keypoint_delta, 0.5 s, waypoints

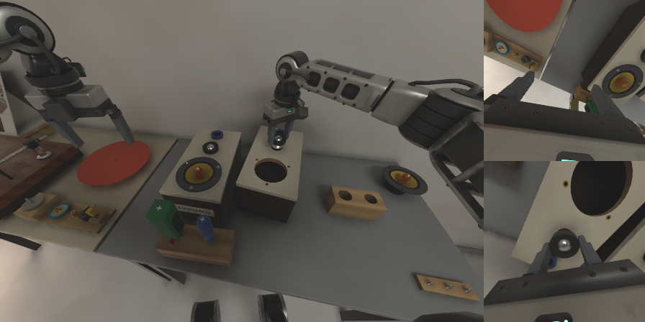R 122 324 433, 0 100 0, -88 1 -47, 52. L -336 241 311, 0 100 0, 100 0 9, 110. Base. Head -5 45. Camera 1255, 0 71 71, 100 0 0

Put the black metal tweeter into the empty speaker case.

R500524500491500495509500505 L500501500 B500500500 E495495
